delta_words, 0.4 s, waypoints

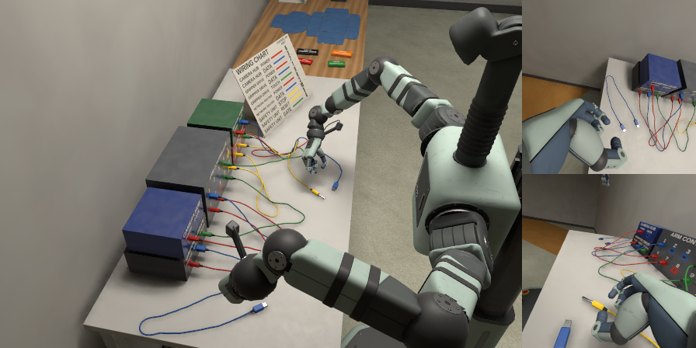R 195 996 1184, 38 82 -43, -75 1 -66, 14, tips 14 21 90, 14 59 91, 6 36 62, -8 34 55. L -38 716 547, 30 53 80, 70 -69 19, 15, tips 14 -20 90, 14 -58 92, 5 -36 63, -8 -34 55. Base. Camera 1867, -1 65 76, 100 1 0

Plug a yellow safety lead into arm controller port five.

R left 8 down 12 near 8 tipaway 0 close 7t501506498i501494498m500500499r500500499 L right 0 close 1t500500500m500500500r499500500 B500500500
